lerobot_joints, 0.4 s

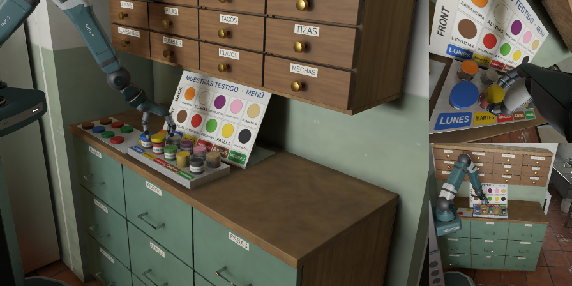R joints -29 34 121 -12 0, 505 264 939, 0 0 -100, 88 48 0, 48, tips 16 14 125, 22 77 125, 4 76 126. Torso joints 707. Base. Camera 1117 -1047 1500, -28 88 -38, 95 30 0
{"j1.pos": -29.0, "j2.pos": 33.7, "j3.pos": 121.3, "j4.pos": -12.3, "j5.pos": 0.1, "grip.pos": 50, "thumb_x.pos": 15.6, "thumb_y.pos": 14.3, "thumb_z.pos": 124.6, "index_x.pos": 21.7, "index_y.pos": 77.4, "index_z.pos": 125.4, "middle_x.pos": 3.7, "middle_y.pos": 76.5, "middle_z.pos": 125.8, "t1.pos": 707.5, "forward.pos": 0.0, "left.pos": 0.0, "turn_left.pos": 0.0}

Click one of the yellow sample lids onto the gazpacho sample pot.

{"j1.pos": -29.1, "j2.pos": 35.4, "j3.pos": 120.2, "j4.pos": -12.0, "j5.pos": -2.3, "grip.pos": 34, "thumb_x.pos": 15.0, "thumb_y.pos": 20.5, "thumb_z.pos": 123.9, "index_x.pos": 21.2, "index_y.pos": 74.8, "index_z.pos": 125.4, "middle_x.pos": 3.8, "middle_y.pos": 75.3, "middle_z.pos": 125.5, "t1.pos": 707.5, "forward.pos": 0.0, "left.pos": 0.0, "turn_left.pos": 0.0}
